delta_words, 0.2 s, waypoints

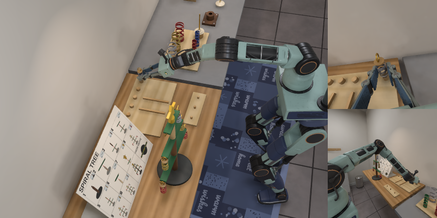R -193 1567 1402, -87 49 9, 10 0 99, 27. Base. Camera 2435, -4 80 60, 100 5 0

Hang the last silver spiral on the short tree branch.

R right 11 up 38 near 14 tipnear 1 cw 2 tipright 6 close 4 B500500500
